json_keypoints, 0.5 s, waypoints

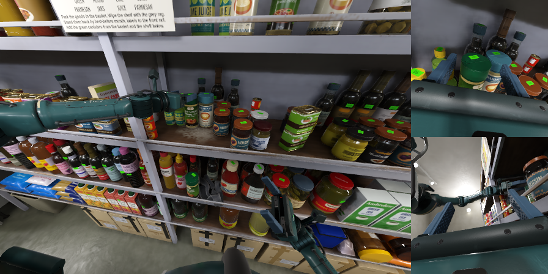R 363 -115 1083, 12 65 75, 98 -18 -1, 100. L 660 198 1257, 93 -36 -11, -36 -93 2, 81. Base. Head 10 35. Camera 115 15 1440, 81 14 -57, 17 -98 0
{"right": {"points": [348.4, -193.2, 993.7, 304.3, -104.2, 1084.0, 422.4, -125.3, 1082.7]}, "left": {"points": [548.4, 241.1, 1269.3, 641.3, 150.6, 1257.4, 677.9, 245.2, 1255.7]}, "base": [0.0, 0.0, 0.000], "head": [0.175, 0.611]}

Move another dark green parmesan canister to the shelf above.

{"right": {"points": [348.8, -193.1, 993.6, 304.7, -104.2, 1083.8, 422.8, -125.2, 1082.5]}, "left": {"points": [581.2, 243.0, 1249.9, 666.2, 145.0, 1238.4, 710.6, 236.1, 1237.0]}, "base": [0.0, 0.2, 0.000]}
